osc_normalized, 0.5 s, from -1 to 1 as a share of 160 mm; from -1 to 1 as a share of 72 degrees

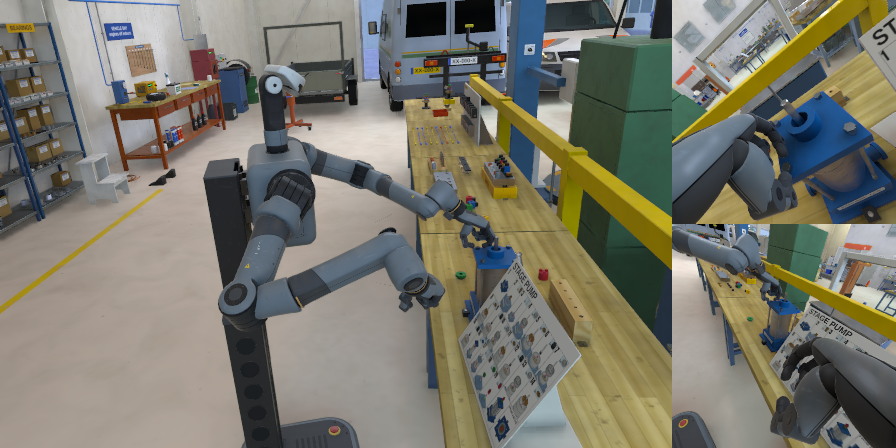R 330 -381 283, -17 38 -91, 91 42 1, 11, tips 17 28 107, 26 65 108, 6 44 75, -13 40 67. L 652 -14 224, 7 -1 -100, -98 16 -7, 10, tips 17 -28 108, 26 -65 109, 6 -44 75, -13 -41 66. Base. Camera 34 -1383 933, 11 92 -38, 99 -15 -7

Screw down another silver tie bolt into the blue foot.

[0.000, 0.000, 0.000, 0.000, 0.000, 0.000, 0.77, 0.000, 0.000, 0.000, 0.000, 0.000, 0.000, 0.000, 0.000, 0.000, 0.000, 0.000, 0.000, -0.016, 0.009, -0.009, 0.005, -0.004, 0.678, 0.95, -0.001, -0.031, 0.000, -0.003, 0.042, 0.000, 0.000, 0.000, 0.000, 0.000, 0.000, 0.000, 0.000, 0.000, 0.000]
